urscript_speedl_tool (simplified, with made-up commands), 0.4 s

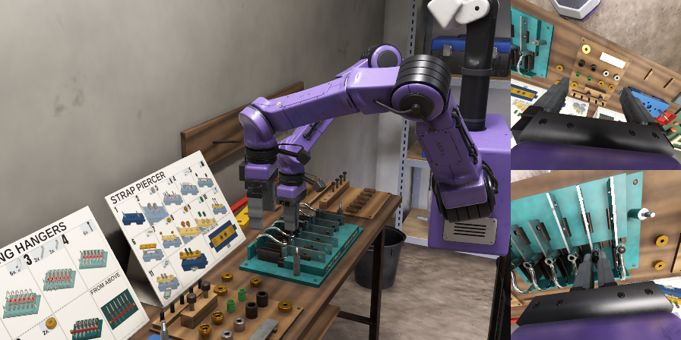R 89 660 1472, 0 100 0, -46 0 -89, 13. L 7 498 1166, 0 100 0, -26 0 -96, 94. Base. Camera 759, -1 32 95, 100 2 0

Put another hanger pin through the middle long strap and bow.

right: speedl(in_tool([-0.001, 0.000, 0.031, 0.00, 0.00, 0.00]), a=5)
right: rq_move(230)
left: speedl(in_tool([0.000, 0.000, 0.000, 0.00, 0.00, 0.00]), a=5)
left: rq_move(0)
set_base([0.000, 0.000, 0.000])
